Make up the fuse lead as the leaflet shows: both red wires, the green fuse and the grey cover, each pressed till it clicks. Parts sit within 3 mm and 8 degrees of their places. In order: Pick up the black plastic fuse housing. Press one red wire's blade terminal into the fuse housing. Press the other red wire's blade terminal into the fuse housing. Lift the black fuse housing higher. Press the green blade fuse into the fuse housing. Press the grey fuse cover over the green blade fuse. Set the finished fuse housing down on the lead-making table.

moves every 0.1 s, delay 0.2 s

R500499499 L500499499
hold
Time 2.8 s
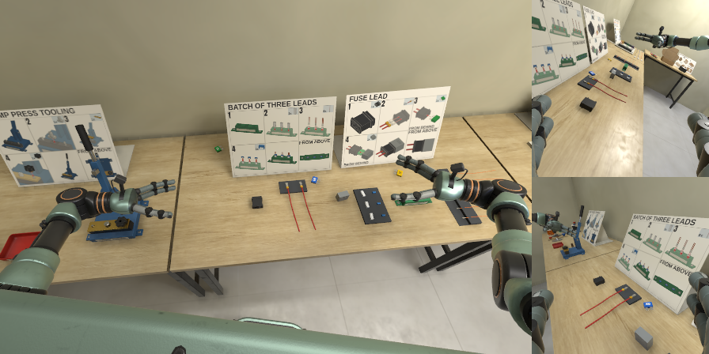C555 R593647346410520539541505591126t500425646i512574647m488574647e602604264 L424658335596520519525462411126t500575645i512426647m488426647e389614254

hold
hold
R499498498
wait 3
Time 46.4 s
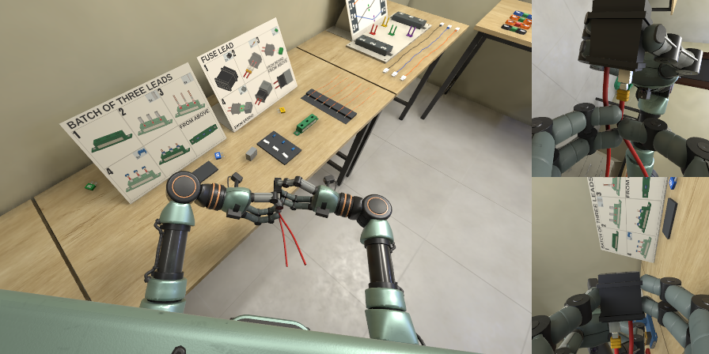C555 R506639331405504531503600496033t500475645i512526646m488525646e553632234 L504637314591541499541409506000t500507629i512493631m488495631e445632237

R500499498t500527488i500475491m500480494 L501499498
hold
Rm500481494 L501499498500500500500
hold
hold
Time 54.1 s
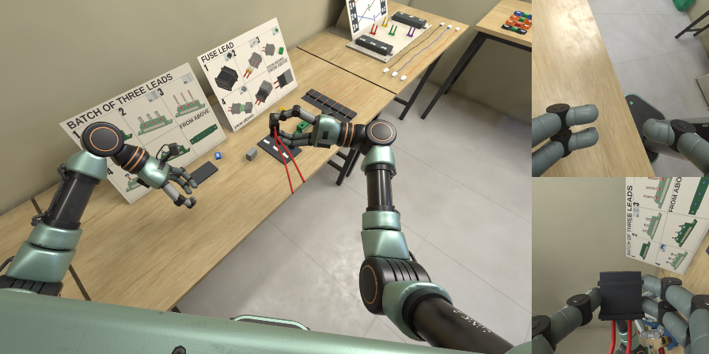C555 R503607358402501521501600500033t500476645i512527647m488525646e553620267 L447638325562578490528466410037t500528629i512473631m488474631e392615257

L455500507521529509500
L455499509520528509500
L454498509520528510500
L454497510520529510500
L455496510519528511500
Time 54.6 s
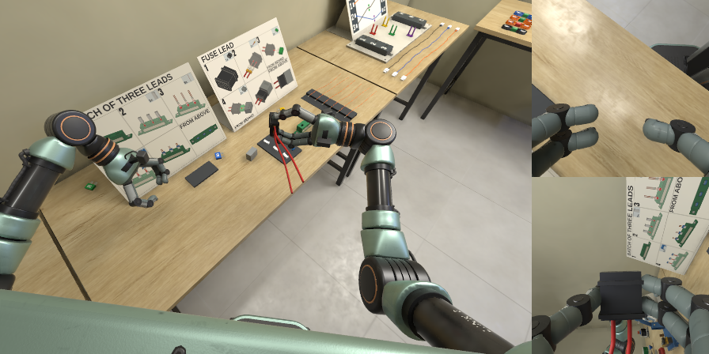C555 R503607358402501521501600500033t500476645i512527647m488525646e553620267 L424639329545589493482502402037t500528629i512473631m488474631e379603258

L455496511518528512500
L455496511517528513500
L454495511516530514500
L456495510514530515500
L456496511513530516500
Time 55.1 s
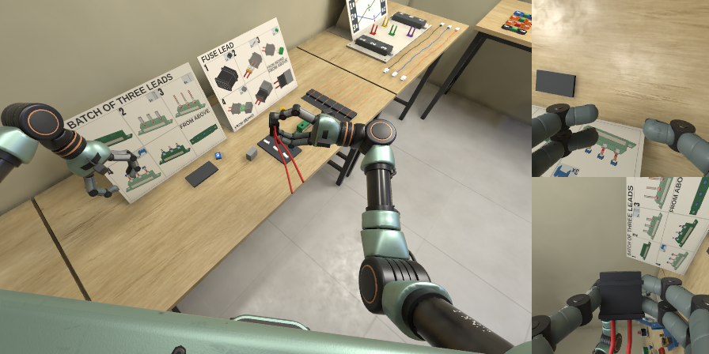C555 R503607358402501521501600500033t500476645i512527647m488525646e554620267 L399638336525597506434522428037t500528629i512473631m488474631e368587255

L457496510511530517500
L456497509509531518500
L457497509507531519500
L458497509506531519500
L459498508504530520500
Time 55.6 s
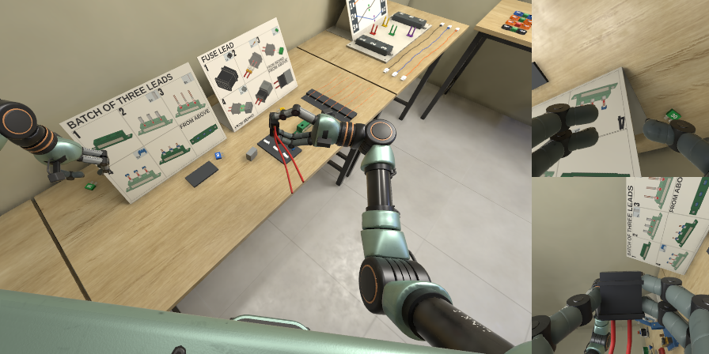C555 R503607358402501521501600500033t500476645i512527647m488525646e554620267 L376636342504598518403509477037t500528629i512473631m488474631e362573253

L461499507501529520500
L466499505500526518500
L473499504499521514500
L480499502499515511500
L486499501499511508500
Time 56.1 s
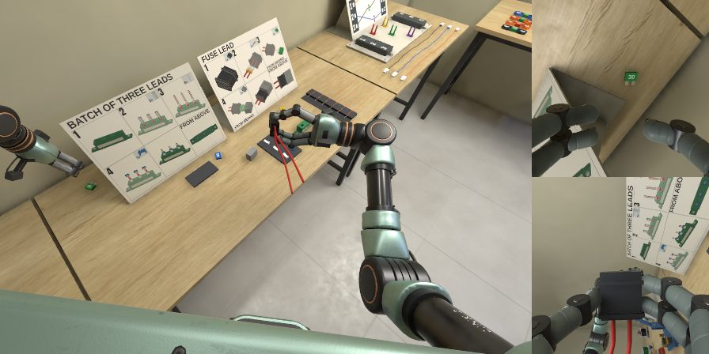C555 R503607358402501521501600500033t500476645i512527647m488525646e554620267 L355636347484595527407476529037t500528629i512473631m488474631e361571252

L488499500499509507500
L493498500499506505500
L498498499
hold
hold
